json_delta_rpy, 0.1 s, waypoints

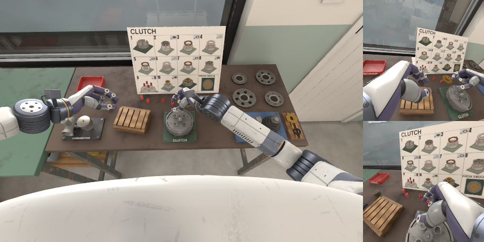R 510 22 107, 0 71 -71, 100 -1 -1, 21, tips 15 22 124, 15 71 125, 6 43 74, -10 40 66, -21 39 60. L 458 234 201, 7 -76 -64, -100 -8 0, 12, tips 15 -34 124, 23 -61 126, 6 -60 125, -10 -40 66, -22 -39 60. Base. Head -1 62. Camera 114 -2 692, 47 -1 -88, -2 -100 0

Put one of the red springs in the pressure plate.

{"right": {"position": {"x": 49.6, "y": 27.8, "z": -11.0}, "rotation": {"roll": 0.0, "pitch": 0.7, "yaw": -0.1}, "thumb": {"thumb_x": 0.1, "thumb_y": 0.9, "thumb_z": -0.5}, "index": {"index_x": -0.1, "index_y": -0.4, "index_z": 0.0}, "middle": {"middle_x": -0.1, "middle_y": -0.1, "middle_z": 0.0}, "ring": {"ring_x": -0.1, "ring_y": 0.2, "ring_z": -0.2}, "little": {"little_x": 0.7, "little_y": 0.2, "little_z": -1.6}}, "left": {"position": {"x": 0.4, "y": 0.0, "z": 0.2}, "grip": 0.11, "thumb": {"thumb_x": 0.0, "thumb_y": -0.2, "thumb_z": 0.0}, "index": {"index_x": 0.0, "index_y": -0.1, "index_z": 0.0}, "middle": {"middle_x": 0.0, "middle_y": -0.2, "middle_z": 0.1}, "ring": {"ring_x": -0.1, "ring_y": 0.0, "ring_z": 0.0}, "little": {"little_x": 0.2, "little_y": 0.1, "little_z": 0.1}}, "base": {"forward": 0.0, "left": 0.2, "turn_left": 0.0}}
